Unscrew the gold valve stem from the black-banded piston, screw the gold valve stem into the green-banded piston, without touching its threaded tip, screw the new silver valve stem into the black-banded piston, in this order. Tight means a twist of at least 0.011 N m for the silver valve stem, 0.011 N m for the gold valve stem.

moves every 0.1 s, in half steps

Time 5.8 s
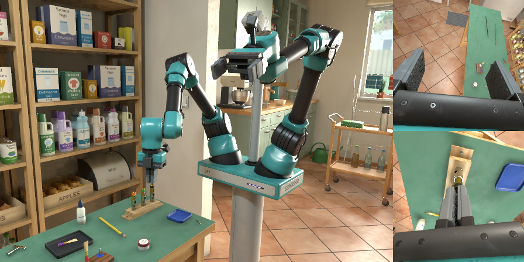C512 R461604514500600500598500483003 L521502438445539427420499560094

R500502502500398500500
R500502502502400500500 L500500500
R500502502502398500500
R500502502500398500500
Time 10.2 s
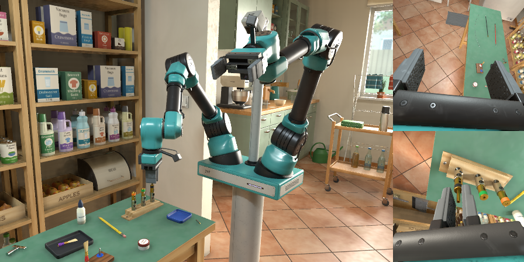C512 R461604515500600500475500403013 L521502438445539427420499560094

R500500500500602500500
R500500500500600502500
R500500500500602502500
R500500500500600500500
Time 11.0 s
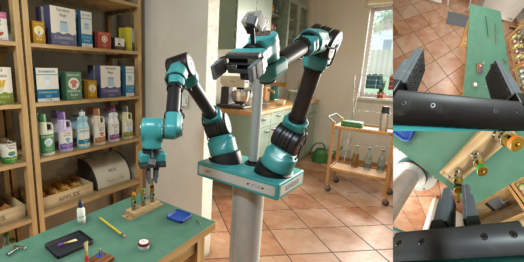C512 R461604515500600500405500470013 L521502438445539427420499560094

hold
hold
hold
hold
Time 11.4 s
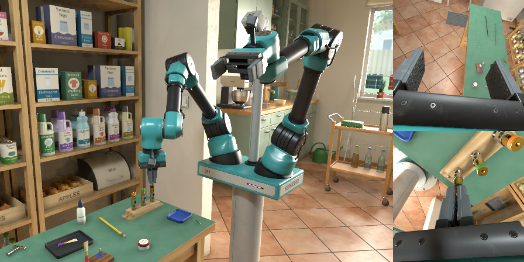C512 R461604515500600500405500470003 L521502438445539427420499560094

R500500500500474500500
R500500500500432500500
R500500500500406500500
R500500500500400500500
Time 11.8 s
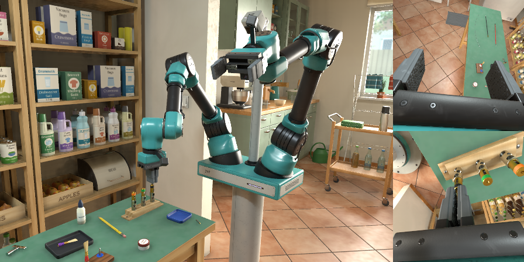C512 R461604515500600500426500433003 L521502438445539427420499560094

R500500500500396500500
R500500500500400498500
R500500500500398498500
R500500500500398500500
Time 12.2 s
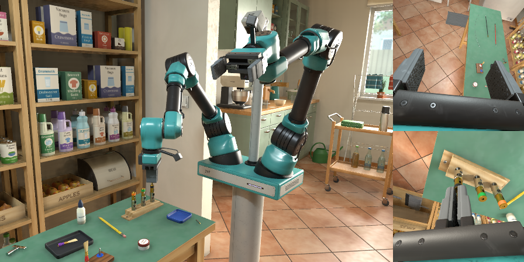C512 R461604515500600500493500400003 L521502438445539427420499560094

R500500500500396500500
R500500500500396500500
R500500500500396500500
R500500500500400500500
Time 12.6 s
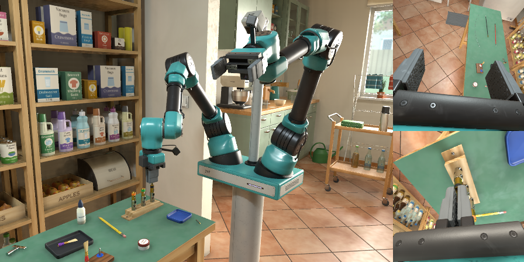C512 R461604514500600500573500431003 L521502438445539427420499560094

R500500500500398500500
R500500500500398500500
R500500500502400500500
R500500500502396500500
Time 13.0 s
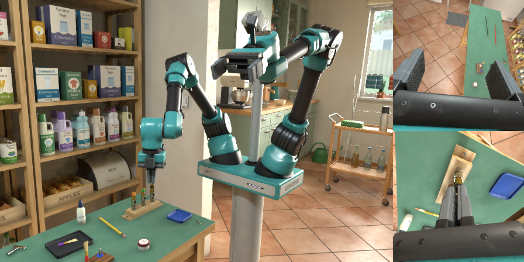C512 R461604514500600500600500502003 L521502438445539427420499560094

R500500500500398500500
R500500502500398500500
R500500502500398500500
R500500500500400500500
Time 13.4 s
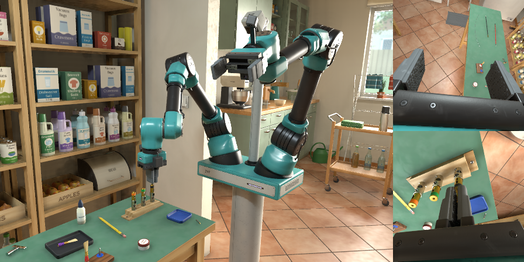C512 R462604514500600500570500572003 L521502438445539427420499560094

R500500500500398500500
R500500500500398500500
R500500500500396500500
R500500500500400500500
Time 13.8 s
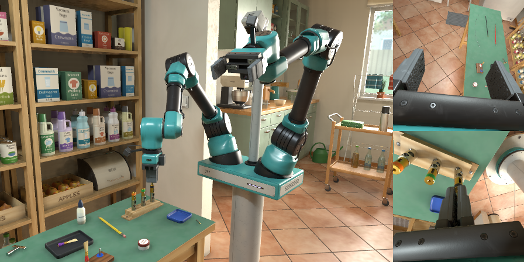C512 R462604515500600500509500600003 L521502438445539427420499560094

R500500500500398500500
R500500500500398500500
R500500500500400500500
R500500500500400500500
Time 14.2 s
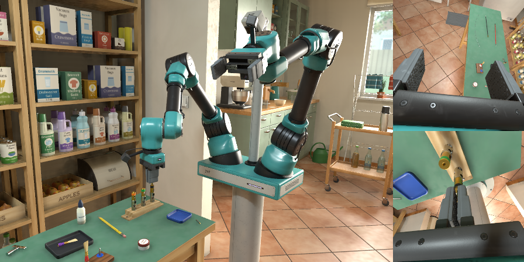C512 R462604515500600500430500572003 L521502438445539427420499560094

R500500500500398500500
R500500500500410500510
R500500500500450500500
R500500500500486500500
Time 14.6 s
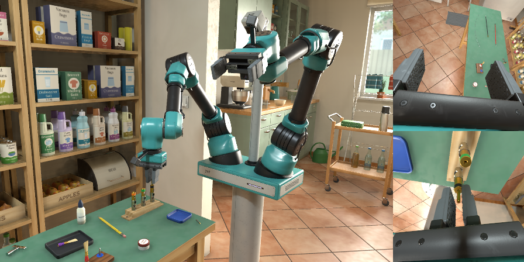C512 R462604515500600500404500528013 L521502438445539427420499560094

hold
hold
hold
R500500500498544500500
R500500500498586500500
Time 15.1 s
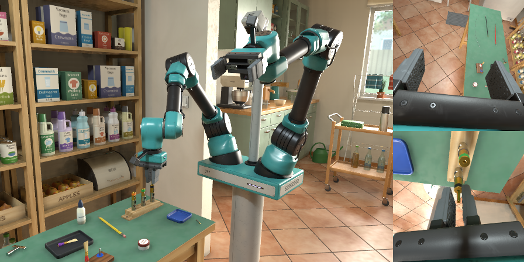C512 R462604515500600500408500540013 L521502438445539427420499560094

R500500500500600500500
R500500500500604500500
R500500500500602500500
R500500500500602500500
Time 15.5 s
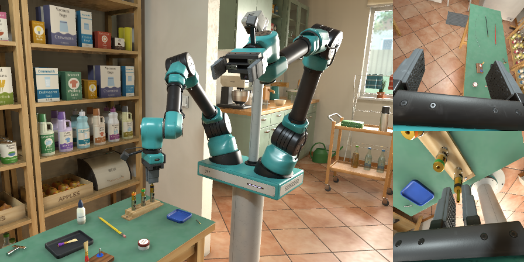C512 R462604515500600500462500592013 L521502438445539427420499560094

R500500500500602500500
R500500500500600500500
R500500500500602500500
R500500500500602500500
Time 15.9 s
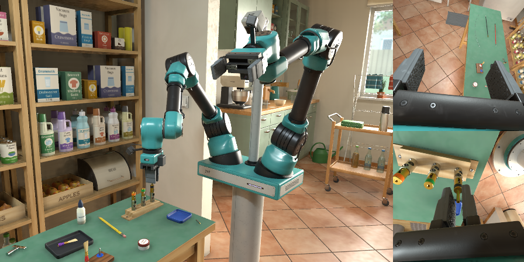C512 R462604515500600500538500593013 L521502438445539427420499560094

R500500500500602500500
R500500500500602500500
R500500500500602500500
R500500500500600500500
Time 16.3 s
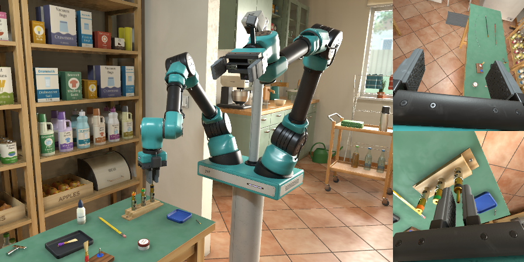C512 R462604515500600500591500541013 L521502438445539427420499560094

R500500500500604500500
R500500500500600500500
R500500500500600500500
R500500500500602500500
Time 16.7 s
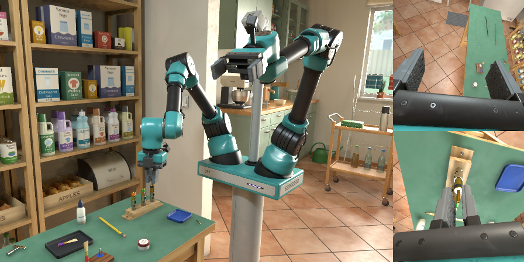C512 R462604515500600500593500464013 L521502438445539427420499560094

R500500500500600500500
R500500500500602500500
R500500500500600500500
R500500500500600500500
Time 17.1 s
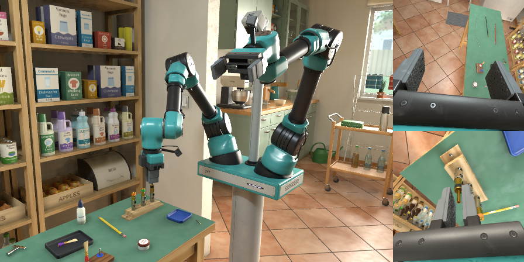C512 R462604515500600500542500409013 L521502438445539427420499560094

R500500500500604500500
R500500500500602500500
R500500500500602500500
R500500500500602500500
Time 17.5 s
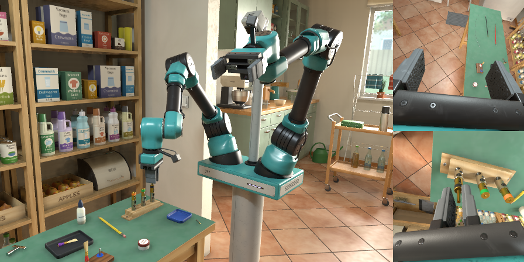C512 R462604515500600500466500406013 L521502438445539427420499560094

R500500500500602500500
R500500500500602502500
R500500500500602502500
R500500500500574500500
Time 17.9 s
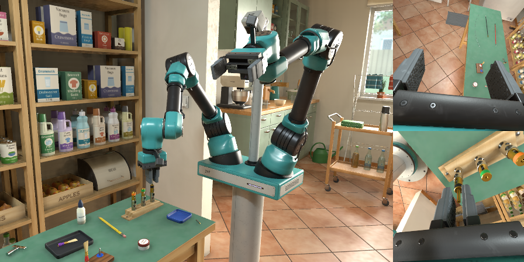C512 R462604515500600500410500456013 L521502438445539427420499560094

R500500500500534500500
R500500500500508500500
R500500500500500500486
hold
